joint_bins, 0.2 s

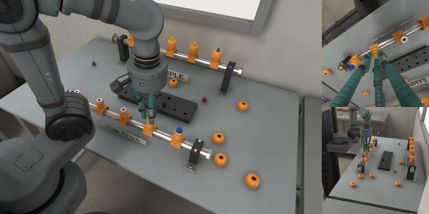R joints 6 38 -9 125 -21 75 -77, 372 -167 125, 0 0 -100, -20 98 0, 23. Torso joints 675. Base. Camera -3 -379 600, 64 30 -71, 43 -90 1

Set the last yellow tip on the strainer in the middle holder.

128 128 127 126 127 131 127 45 128 128 128 128
